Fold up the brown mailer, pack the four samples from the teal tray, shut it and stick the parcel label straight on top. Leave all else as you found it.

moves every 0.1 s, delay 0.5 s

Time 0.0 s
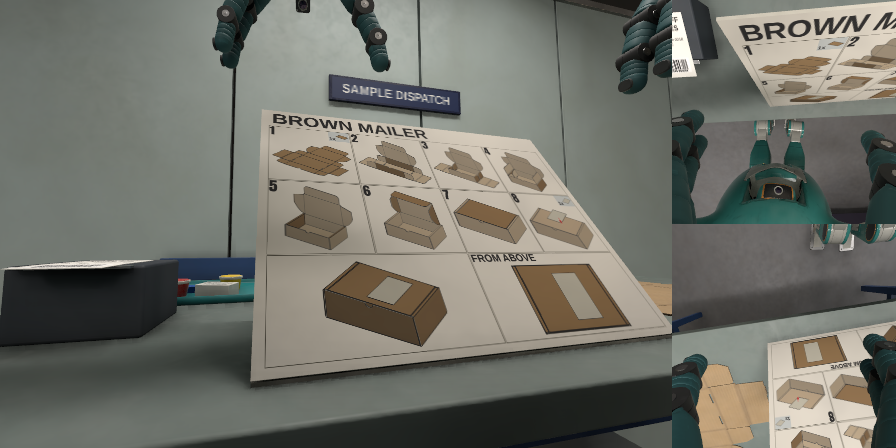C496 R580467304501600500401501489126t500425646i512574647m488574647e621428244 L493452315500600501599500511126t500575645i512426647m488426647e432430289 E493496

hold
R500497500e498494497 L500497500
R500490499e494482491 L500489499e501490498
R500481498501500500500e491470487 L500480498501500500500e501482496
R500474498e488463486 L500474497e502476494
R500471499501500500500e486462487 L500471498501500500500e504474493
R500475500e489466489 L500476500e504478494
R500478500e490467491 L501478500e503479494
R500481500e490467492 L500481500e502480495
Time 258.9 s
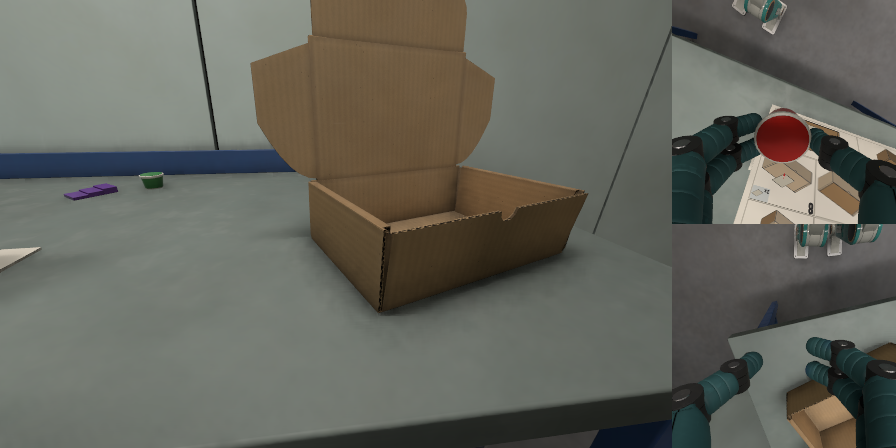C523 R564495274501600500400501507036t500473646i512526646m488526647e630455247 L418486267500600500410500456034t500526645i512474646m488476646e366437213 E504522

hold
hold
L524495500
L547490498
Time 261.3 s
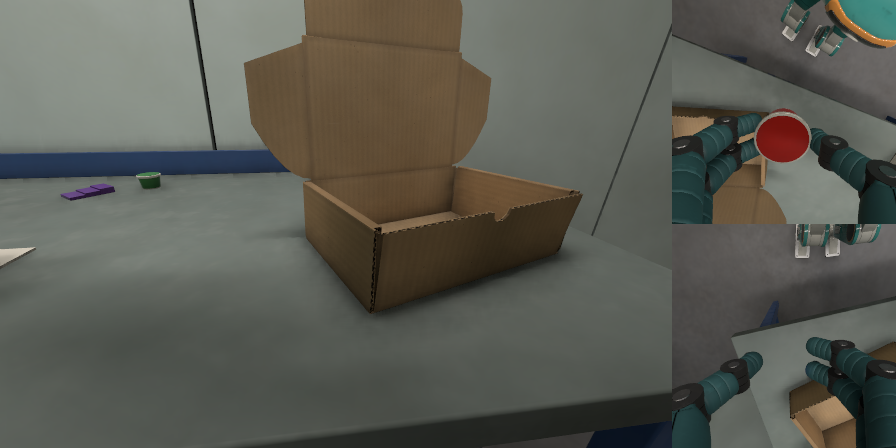C523 R564494274501600500400501507036t500473646i512526646m488526647e630455248 L510481282499600499409499458034t500526645i512474646m488476646e439437296 E504522

L528527543e529515499
L527527542e532514497
L526529540e533517495
L523533536500501499500
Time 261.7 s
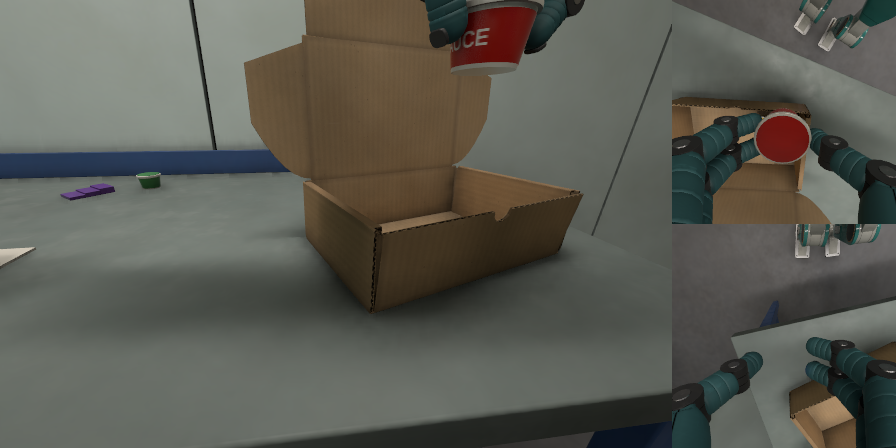C523 R564494274501600500400501507036t500473646i512526646m488526647e630455248 L523491299499600499409499458034t500526645i512474646m488476646e450445298 E504522

L515538525
L507544513
L502546505
L500544501
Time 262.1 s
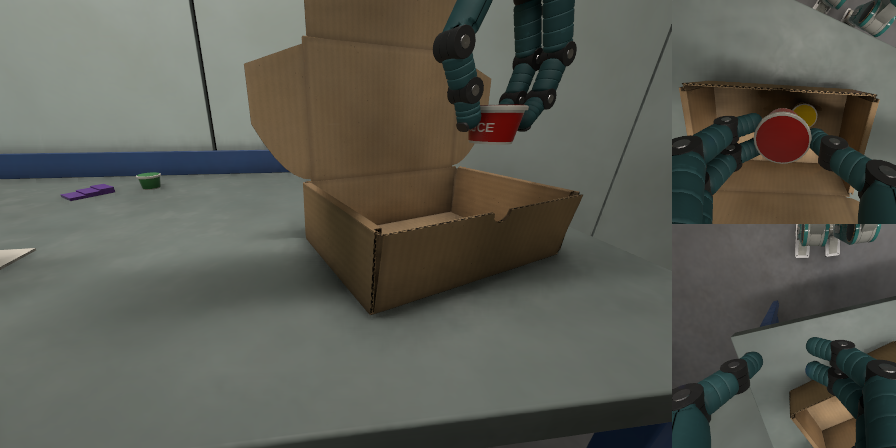C523 R564495274501600500400501507036t500473646i512526646m488526647e630455248 L536503317500600499409499458034t500526645i512474646m488476646e465453297 E504522

L500535500
L500522500t500491498i500508498m500507498
L499510500t500497499i500503499m500503499
Lt500501500i500499500m500499500
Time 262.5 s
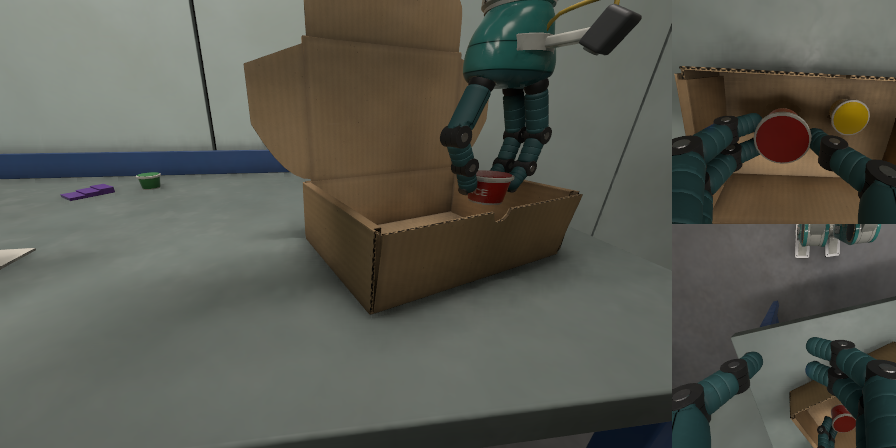C523 R564495274501600500400501507036t500473646i512526646m488526647e630455247 L540523324500600499409500459034t500526645i512474646m488476646e472463295 E504522

Lt500502500i500498500m500497500
Lt500503500i500497500m500496500
Lt500504500i500496500m500496500
Lt500508500i500492500m500491500
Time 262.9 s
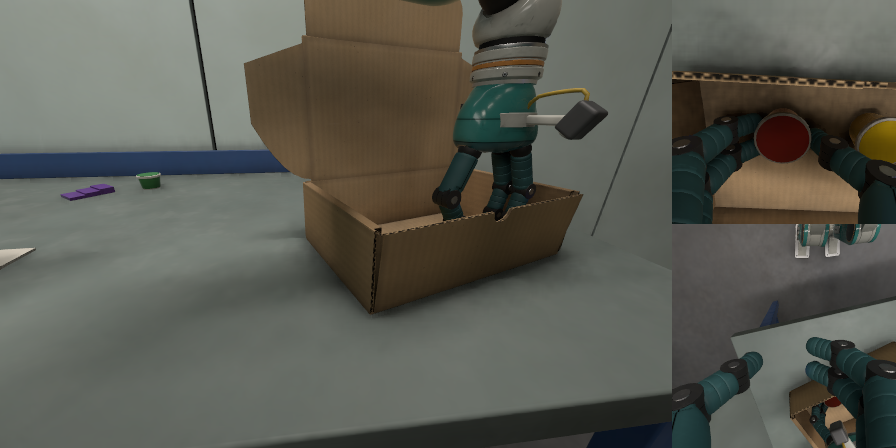C523 R564495274501600500400501507036t500473646i512526646m488526647e630455247 L540532324500600500409500459034t500527645i512474646m488476646e471470296 E504522

hold
Lm500494501
hold
Lt500501501
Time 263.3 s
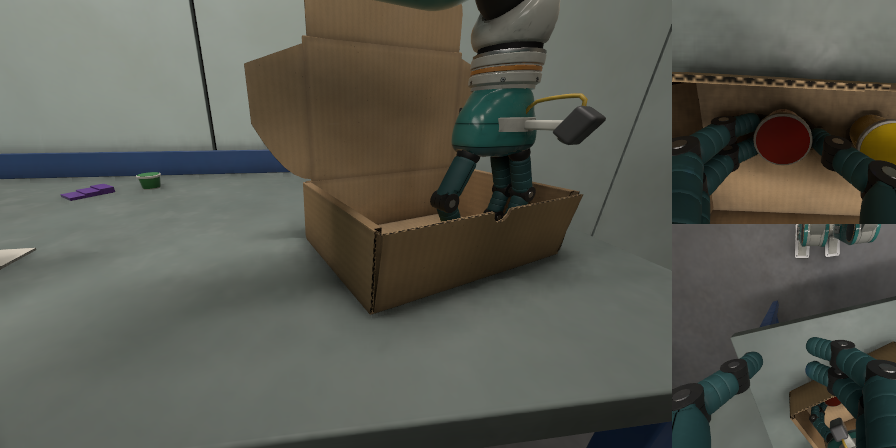C523 R564495274501600500400501507036t500473646i512526646m488526647e630455247 L540532324500600500409500459043t500531645i512470646m488472646e471470296 E504522

hold
L500498500
L500482501
L500464501
L500454500
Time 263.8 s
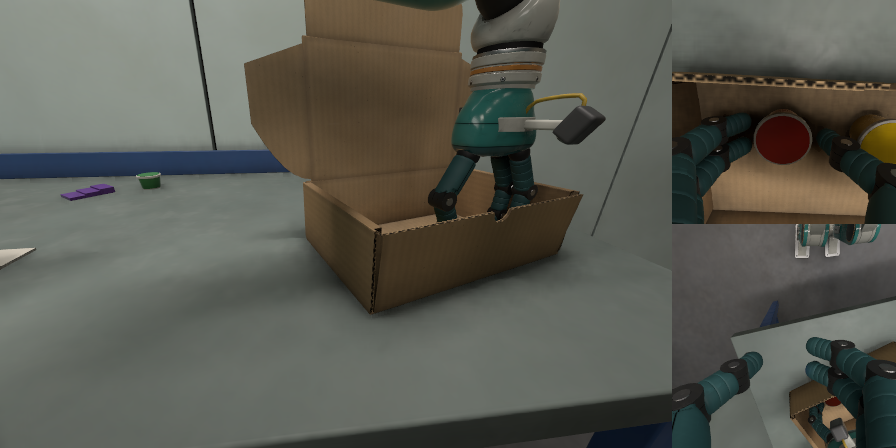C523 R564495274501600500400501507036t500473646i512526646m488526647e630455247 L540532324500600500409500459055t500537645i512465646m488464647e471470296 E504522

L499453498
L492456489
L484460478t500502500i500497501m500498500e478475506
L478467470
L474472464m500498500
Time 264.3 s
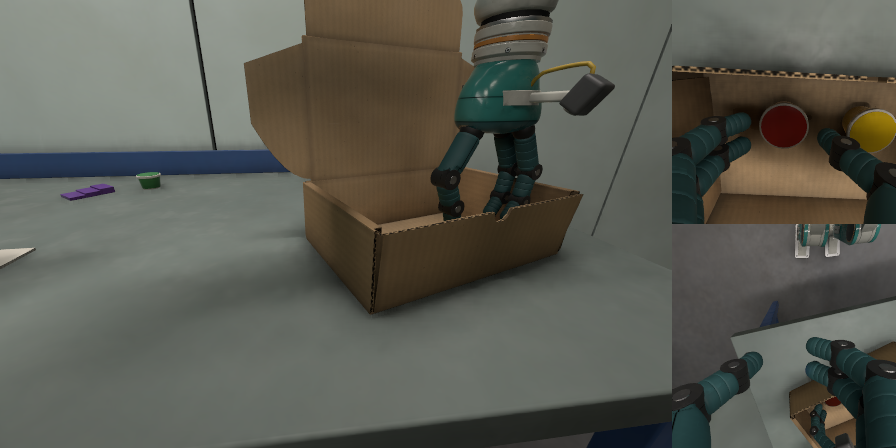C523 R564495274501600500400501507036t500473646i512526646m488526647e630455247 L540521324501600500409500459056t500537646i512465646m488464647e471463296 E504522

L473475462i500499500
L473476461500499501500t500503500i500497500m500497500
L473476462e474483499
L472475461e475483498
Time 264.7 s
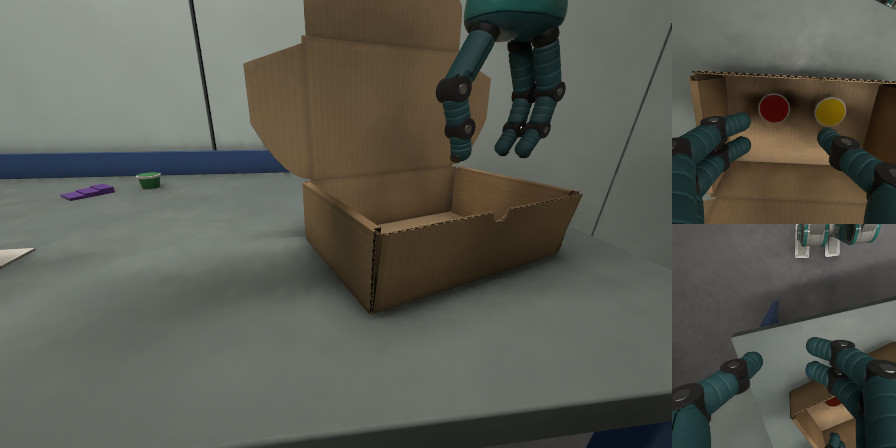C523 R564495274501600500400501507036t500473646i512526646m488526647e630455247 L535503318501600500409501459057t500538646i512463647m488463647e462453298 E504522

L473476461e477484497
L473477461t500503500i500497500m500497500e478485496
L471476463e478483494
L468478464e475483493
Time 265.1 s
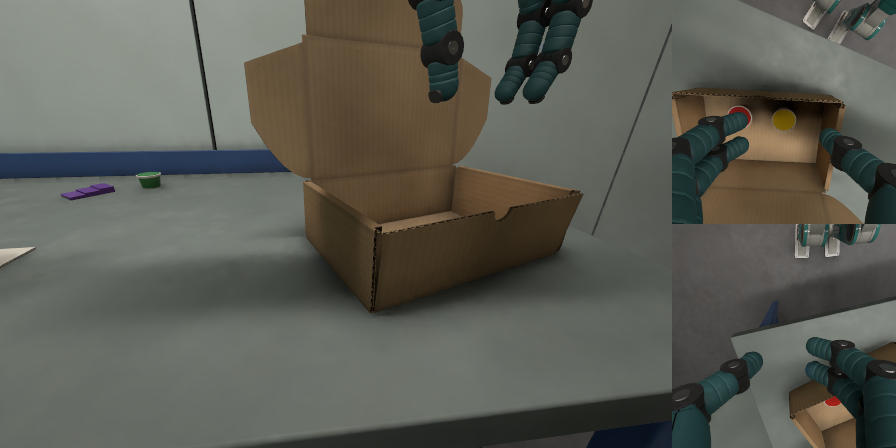C523 R564494274501600500400501507036t500473646i512526646m488526647e630455247 L524492301500600501409501459062t500540646i512461647m488461647e449447299 E504522

L464482467e471487493
L460485469
L456489474499499500500
L453494479
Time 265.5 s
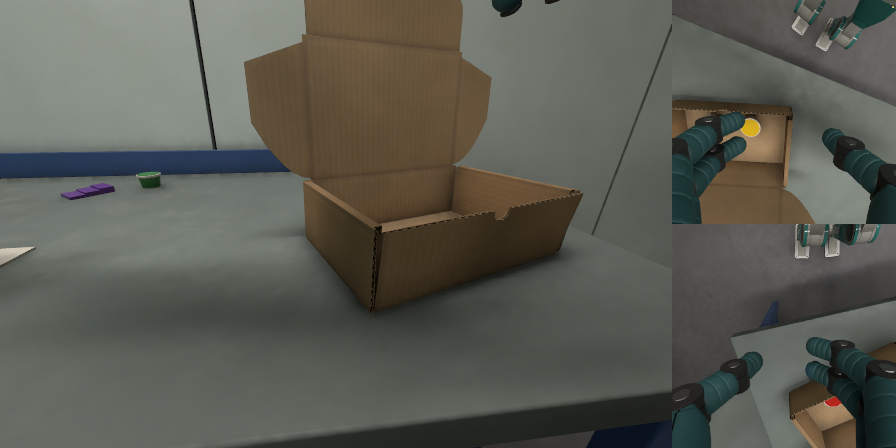C523 R564494274501600500400501507036t500473646i512526646m488526647e630455247 L512482284500600501409501458067t500543646i512458647m488459647e439439297 E504522

L451499485
L449503490
L448506495
L447509498499499501500
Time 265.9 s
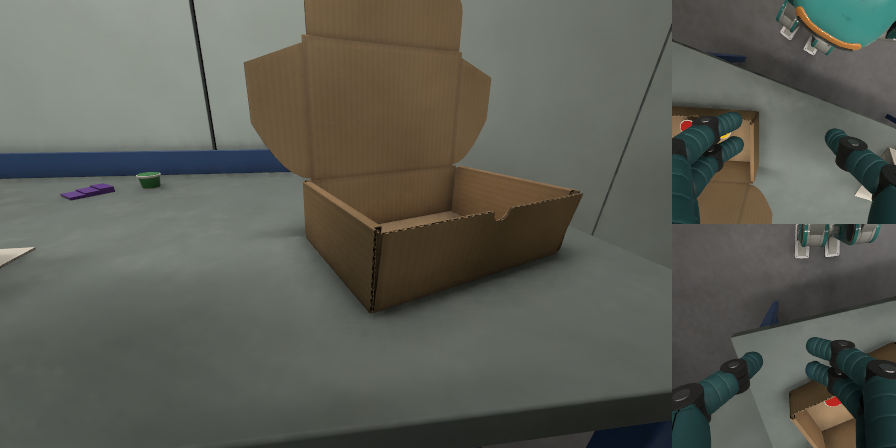C523 R564494274501600500400501507036t500473646i512526646m488526647e630455247 L495474270500600501409501458069t500544646i512457647m488458647e424434293 E504522

L448511500
L448511501e443513450
L448511501e447508437
L449511502
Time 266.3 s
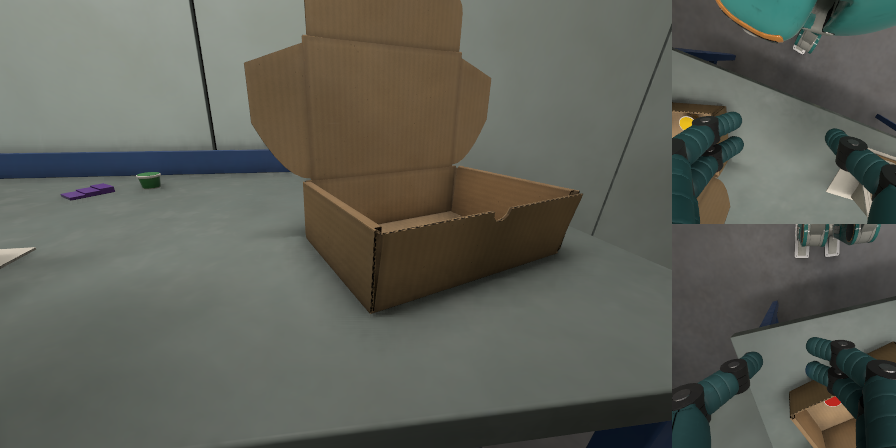C523 R564494274501600500400501507036t500473646i512526646m488526647e630455247 L473474265501600501409501457069t500544646i512457647m488458647e402438285 E504522

L452511501
L456509501
L456509501501500501500
L454510501
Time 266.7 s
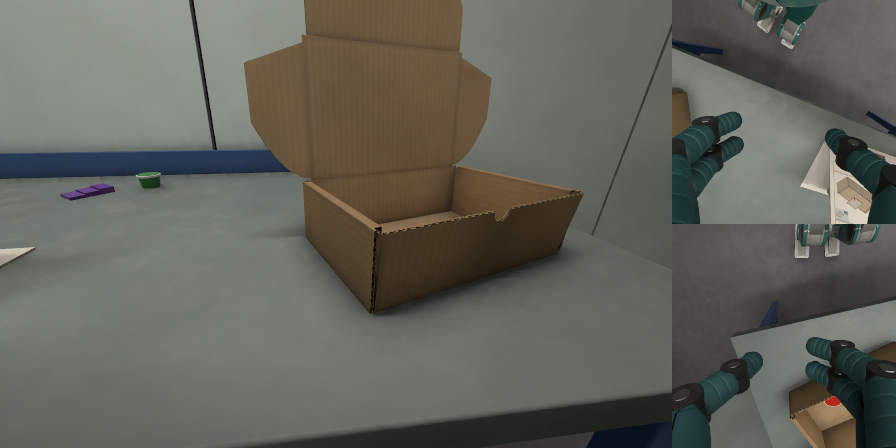C523 R564494274501600500400501507036t500473646i512526646m488526647e630455247 L448480265501600500410501457069t500544646i512457647m488458647e376443263 E504522

L459509501501500501500
L477504501
L493501501500500501500
hold
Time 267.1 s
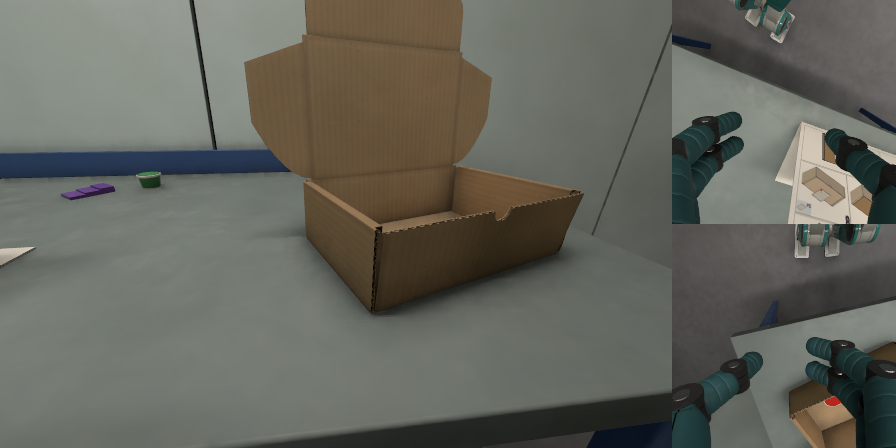C523 R564494274501600500400501507036t500473646i512526646m488526647e630455247 L431484265501600499410500457069t500544646i512457647m488458647e366437226 E504522

hold
hold
B499502500
B499504499
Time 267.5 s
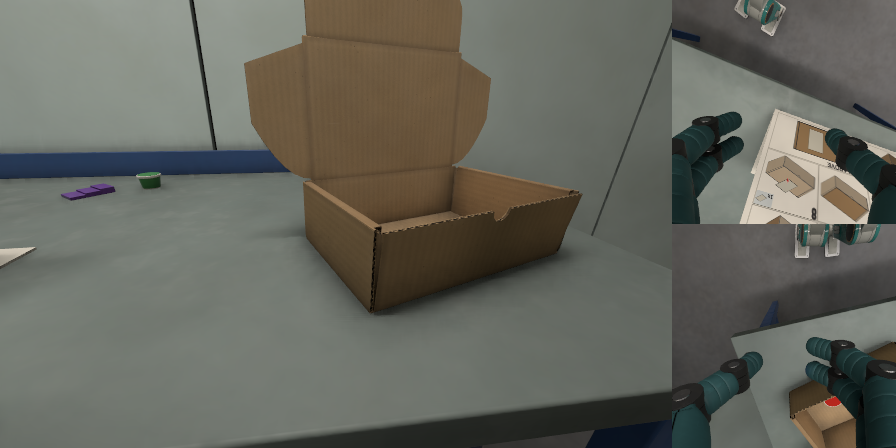C523 R564494274501600500400501507036t500473646i512526646m488526647e630455248 L417486266501600500410501456069t500544646i512457647m488458647e369433210 E504522

B499507499
B498510499
B497512499
B496514498
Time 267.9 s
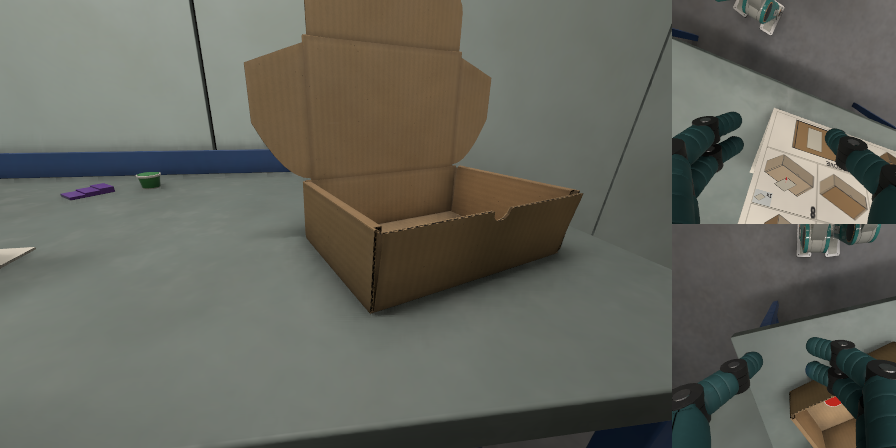C523 R564494274501600500400501507036t500473646i512526646m488526647e630455248 L417486266500600500410500456069t500544646i512457647m488458647e368433210 E504522

B496516498
B495519498
B495521497
B495523497
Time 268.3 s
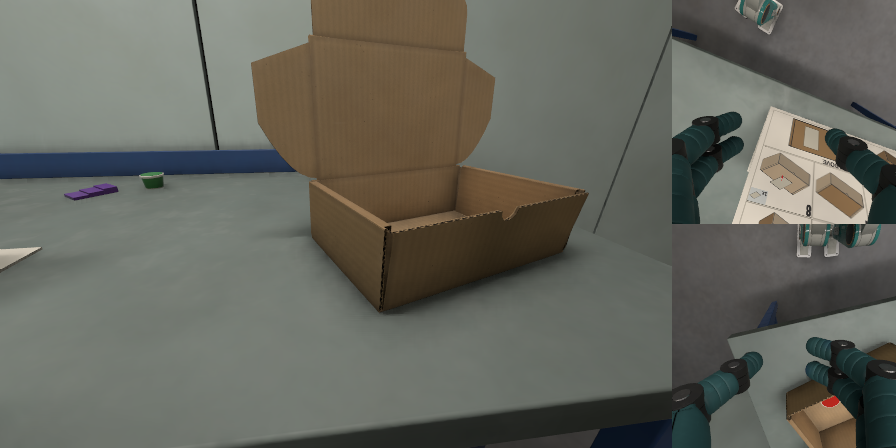C523 R564494274501600500400501507036t500473646i512526646m488526647e629455247 L417486266500600500410500456069t500544646i512457647m488458647e368433210 E504522

B494525497
B493527497
B493528496
B493530496
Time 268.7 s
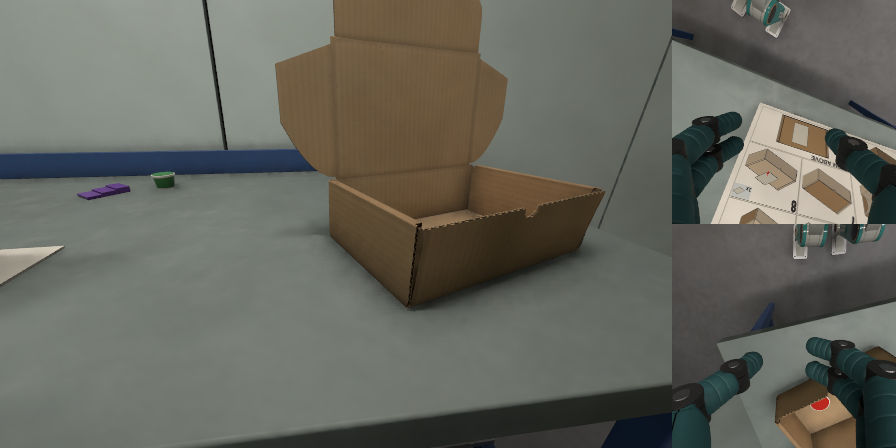C523 R564494274501600500400501507036t500473646i512526646m488526647e629455247 L417486266500600500410500456069t500544646i512457647m488458647e367433210 E504522

B492532496
B492533496
B492535495
B491536495
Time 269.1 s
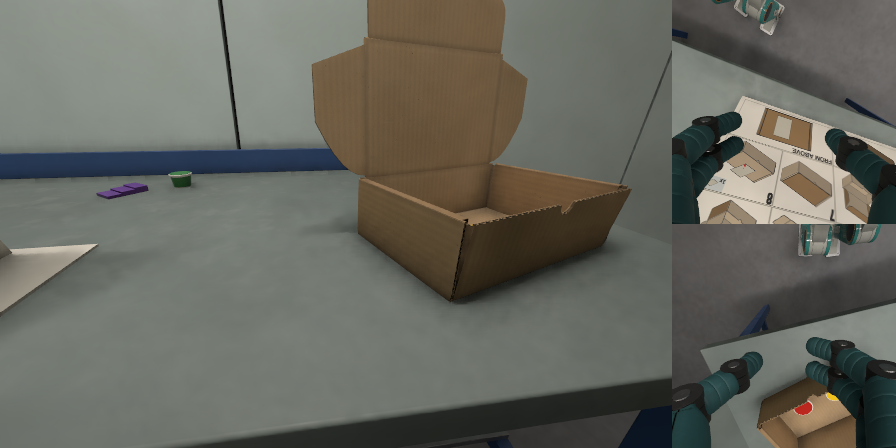C523 R564494274501600500400501507036t500473646i512526646m488526647e629455247 L417486266500600500410500456069t500544646i512457647m488458647e367433210 E504522

B491537495
B491538495
B491539495
B490539495
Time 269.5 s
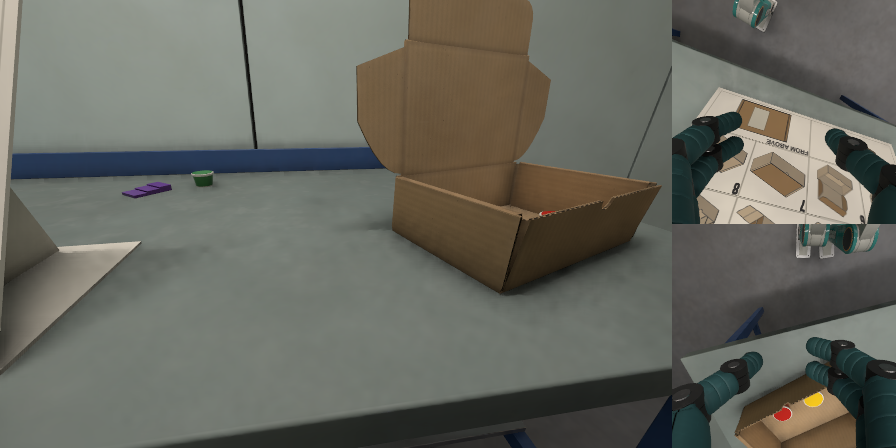C523 R564494274501600500400501507036t500473646i512526646m488526647e628455247 L417486266500600500410500456069t500544646i512457647m488458647e366433210 E504522

B490540495
B490541495
B490540495
B490540495
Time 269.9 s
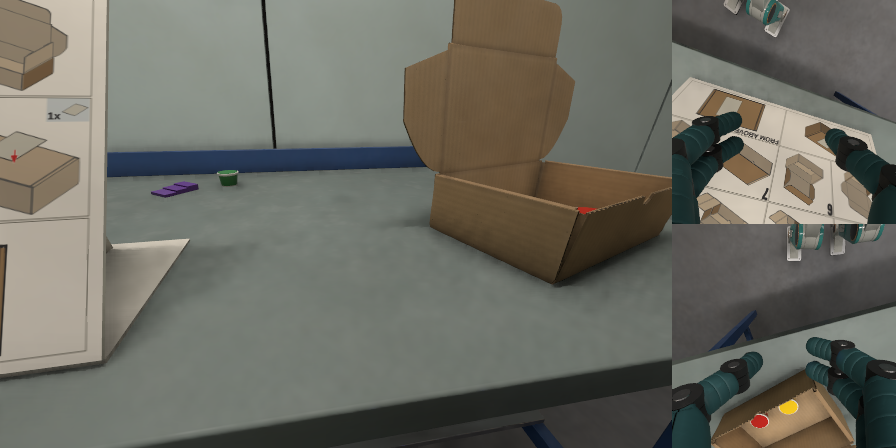C523 R564494274501600500400501507036t500473646i512526646m488526647e628455247 L417486266500600500410500456069t500544646i512457647m488458647e366433210 E504522

B491540495
B491540495
B491539495
B490538495
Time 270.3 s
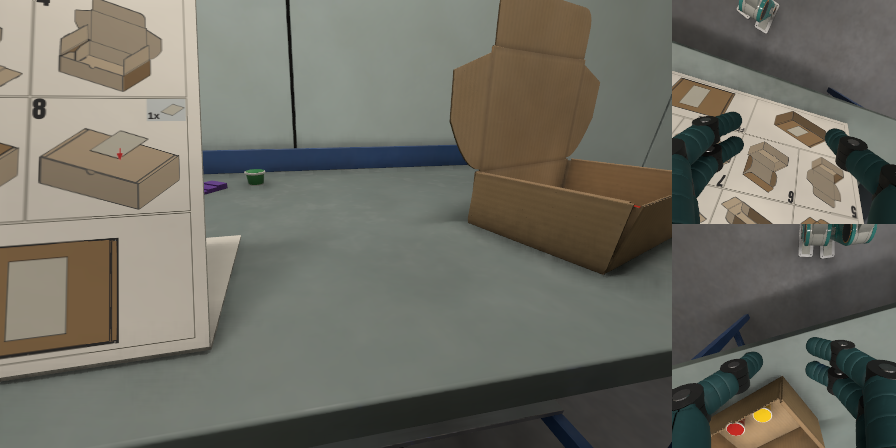C523 R564494274501600500400501507036t500473646i512526646m488526647e628455247 L417486266500600500410500456069t500544646i512457647m488458647e366433210 E504522

B490538495
B491537495
B492536495
B492535496
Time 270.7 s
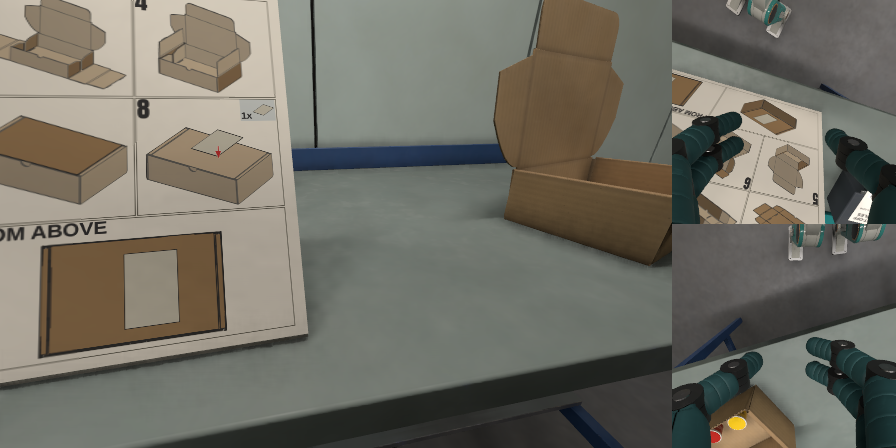C523 R564494274501600500400501507036t500473646i512526646m488526647e630455247 L417486266500600500410500456069t500544646i512457647m488458647e369433210 E504522

B492534496
B492532496
B492530496
B493528496
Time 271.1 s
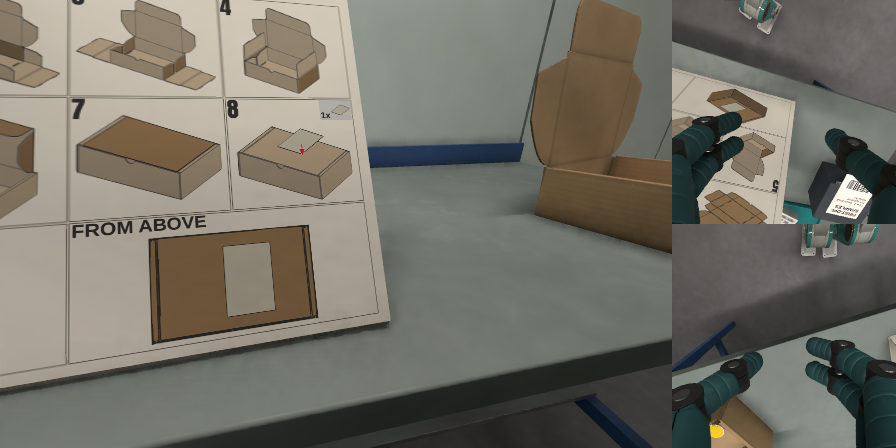C523 R564494274501600500400501507036t500473646i512526646m488526647e630455248 L417486266500600500410500456069t500544646i512457647m488458647e369433210 E504522

B494527496
B494525497
B494523497
B495521497
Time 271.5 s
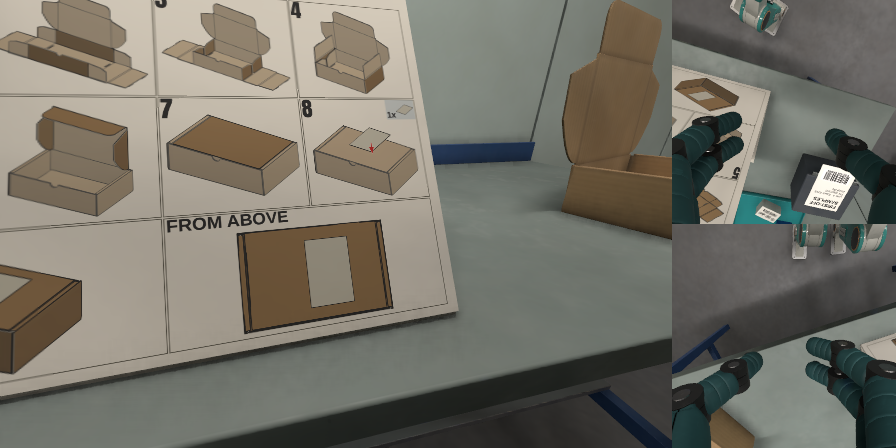C523 R564494274501600500400501507036t500473646i512526646m488526647e629455247 L417487266500600500410500456069t500544646i512457647m488458647e367433210 E504522

B496518498
B496516498
B496514498
B497511499
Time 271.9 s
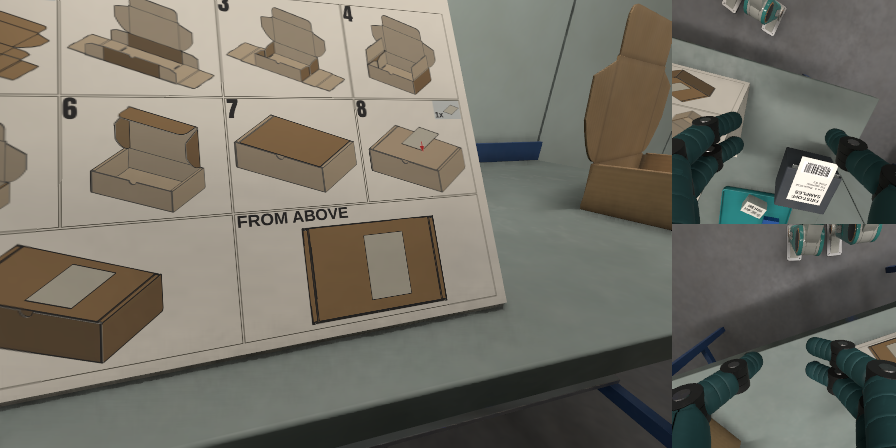C523 R564494274501600500400501507036t500473646i512526646m488526647e629455247 L417486266500600500410500456069t500544646i512457647m488458647e367433210 E504522

B498509499
B499506499
B499504499
hold
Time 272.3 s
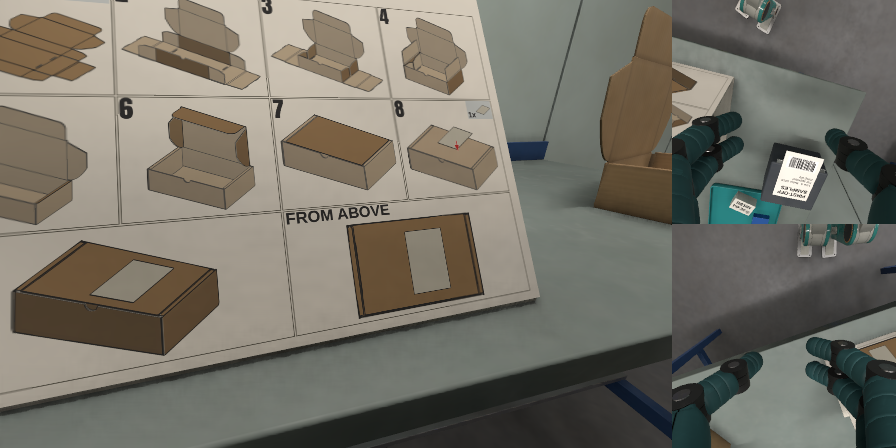C523 R564494274501600500400501507036t500473646i512526646m488526647e629455247 L417486266500600500410500456069t500544646i512457647m488458647e368433210 E504522

hold
hold
hold
hold
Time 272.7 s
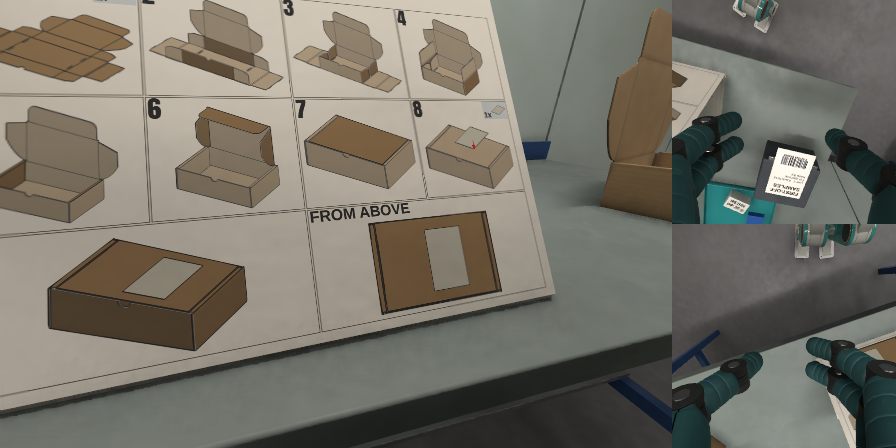C523 R564494274501600500400501507036t500473646i512526646m488526647e630455247 L417486266500600500410500456069t500544646i512457647m488458647e369433210 E504522

hold
L493505520500503500500t500503500i500497500m500497500
L487509541500506500500t500504500i500496500m500495500
L484512551500506500500t500505500i500495500m500494500
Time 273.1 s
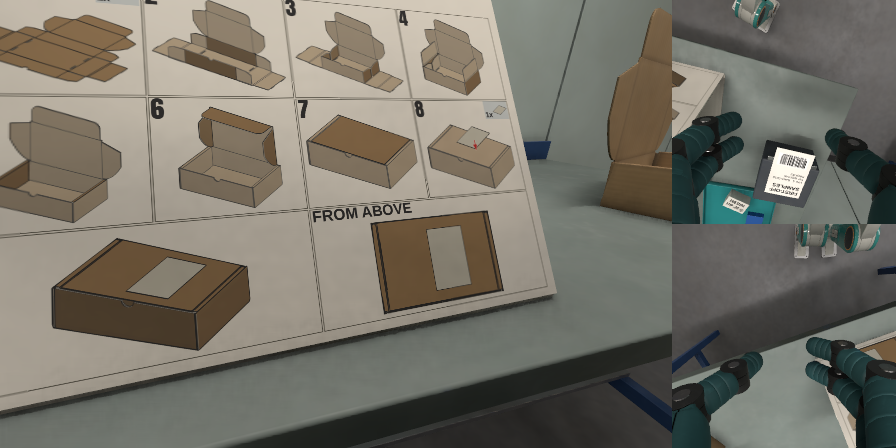C523 R564494274501600500400501507036t500473646i512526646m488526647e630455248 L417486266500600500410500456069t500544646i512457647m488458647e369433210 E504522

L484512550500506500500t500504500
L485512549501507500500t500505500i500495500m500495500
L486512548501507500500
L488514549501507501500t500506500i500494500m500494500
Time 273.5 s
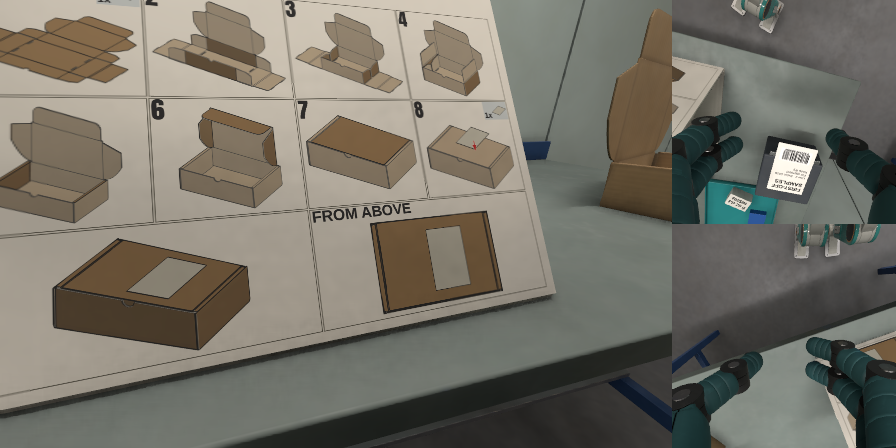C523 R564494274501600500400501507036t500473646i512526646m488526647e630455248 L414489277500600499408500461075t500547646i512454647m488454647e367435218 E504522

L490516550501508501500
L493517550501509501500
L496518550501509500500
L499520549500510500500e514523541
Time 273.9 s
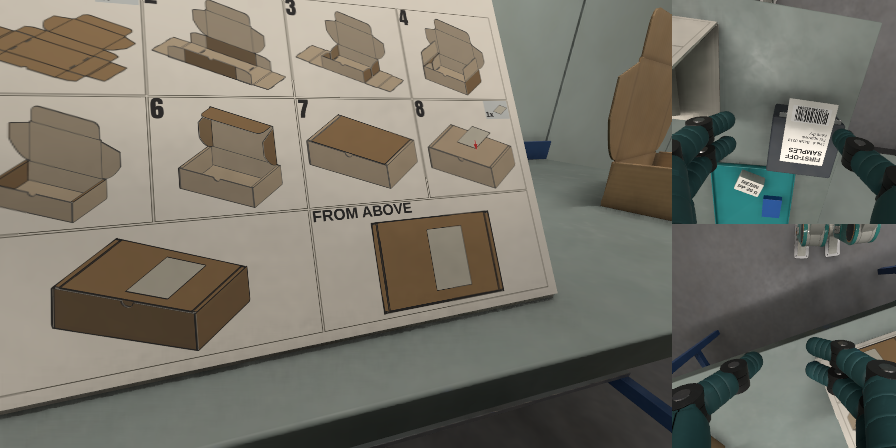C523 R564494274501600500400501507036t500473646i512526646m488526647e630455248 L408493295501600499405501469085t500551646i512450647m488449647e365442235 E504522

L501521548501510501500e517521539
L504521547501510501500e520519537
L505522547501511501500
L505521547501511501500
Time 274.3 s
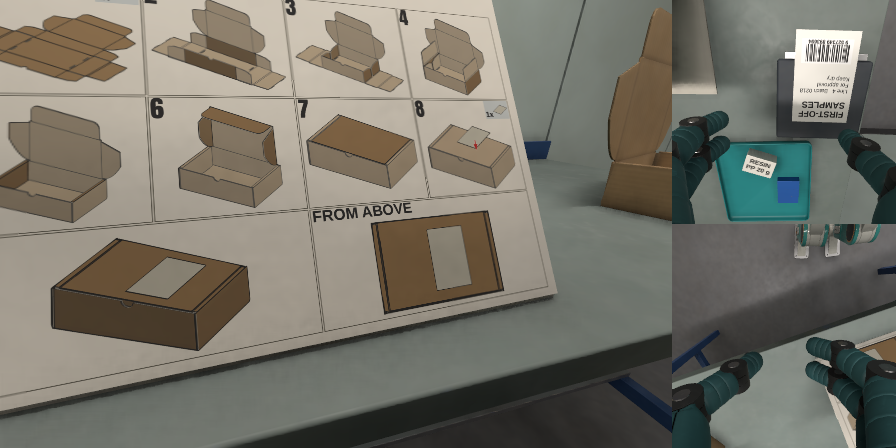C523 R564494274501600500400501507036t500473646i512526646m488526647e630455248 L405501320501600499401501484093t500556646i512446647m488445647e368454254 E504522

L505521543501510500500
L504512527501506500500
hold
L500499501
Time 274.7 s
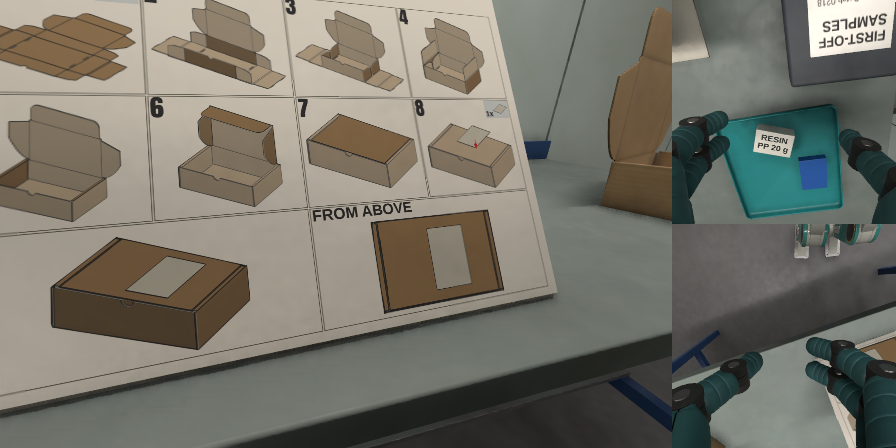C523 R564494274501600501400501507036t500473646i512526646m488526647e630455247 L407509338500600499400500497093t500556646i512446647m488445647e377463271 E504522

hold
L500503500t500495500i500503500m500503500
L500515500i500504500m500504500
L501527499m500504500
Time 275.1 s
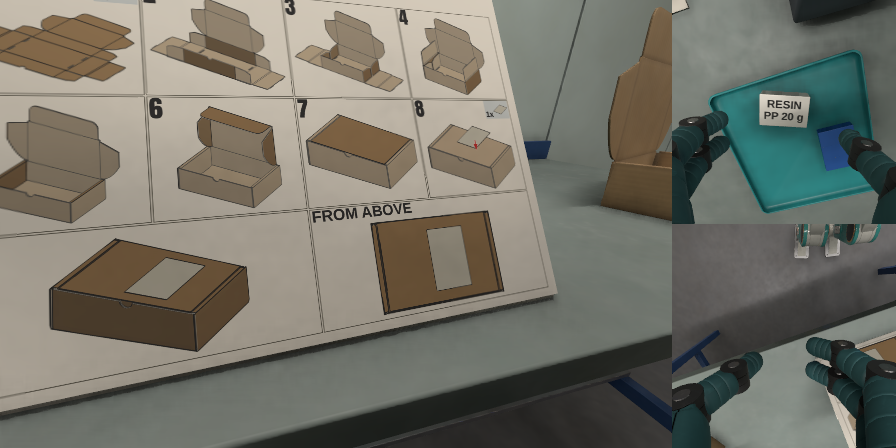C523 R564494274501600500400501507036t500473646i512526646m488526647e630455247 L408515349500600499400500507093t500556646i512446647m488445647e385467280 E504522

L501531499i500500499m500501500
L500528500t500494500i500503500m500503500
L500524500t500502500i500501500m500501500
L500520499t500496500i500505500m500505500
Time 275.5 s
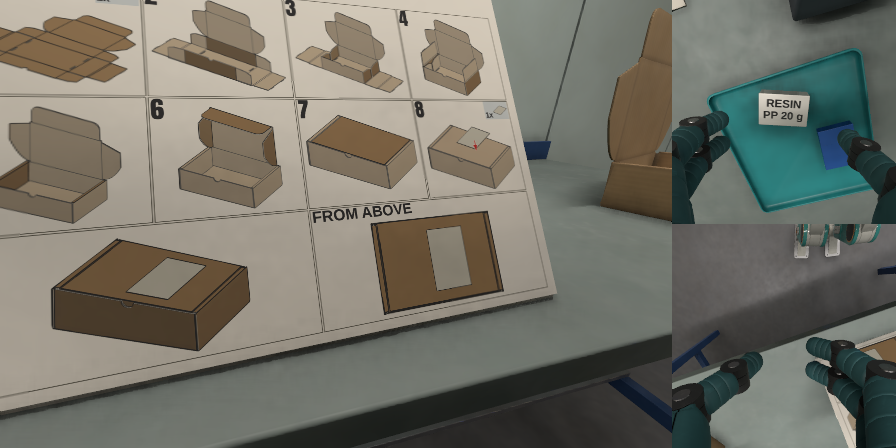C523 R564494274501600500400501507036t500473646i512526646m488526647e630455247 L408519349500600500400500507086t500552646i512448647m488448647e385468279 E504522

L501510500t500502500i500499500m500500499
L500503500i500499500m500499500
Lm500498500
Lt500497500i500504500m500505500
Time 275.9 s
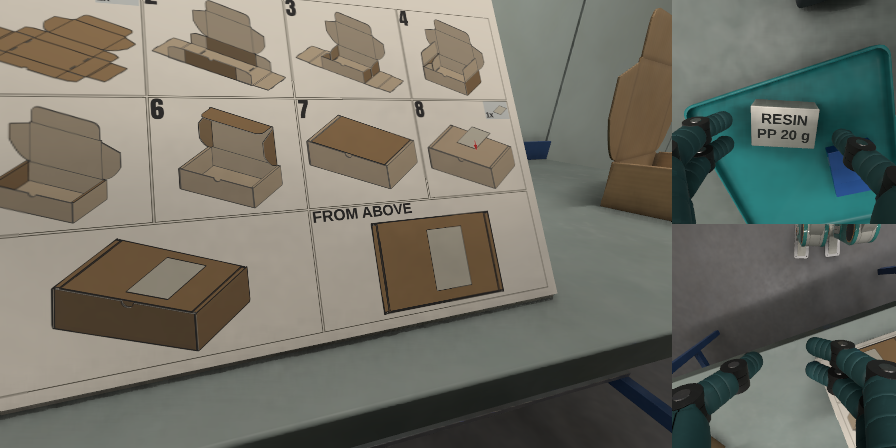C523 R564494274501600500400501507036t500473646i512526646m488526647e630455247 L408530349500600500400500507082t500550646i512450647m488450647e385474279 E504522

L500500500t500488500i500512500m500512500
Lm500512500
Li500512500m500512500
Lt500494500i500511500m500510500
Li500505500m500505500
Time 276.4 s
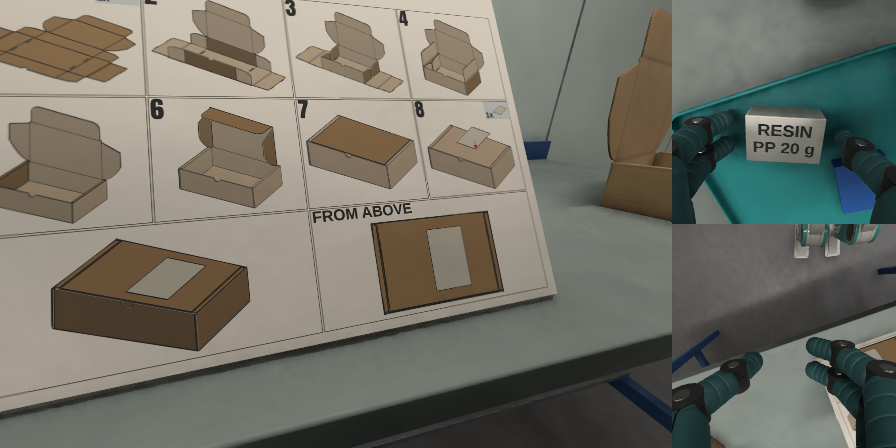C523 R564494274501600500400501507036t500473646i512526646m488526647e630455248 L408532349500600500400500507083t500550646i512450647m488450647e384475279 E504522

Lt500498499i500501499m500501499
L500501500t500492498i500504499m500504499
Lt500487497i500508498m500509498
Lt500486497i500510498m500510498
